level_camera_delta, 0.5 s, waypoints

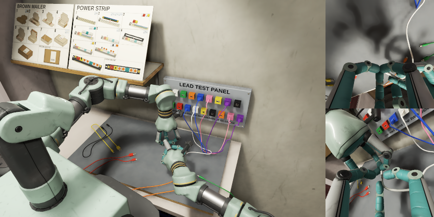R -10 671 699, -22 20 96, 37 92 -10, 19, tips 0 -18 133, 15 9 132, -15 9 132. L -15 687 733, 2 100 -9, 95 -4 -32, 0, tips 0 8 132, 7 -4 132, -7 -5 132. Base. Camera 799, -3 56 83, 100 6 0

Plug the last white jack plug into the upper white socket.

R498509516500500500501t500500499i501500500m500500500 L500500500500500500499t500498499i496502498m504502497 B500499500
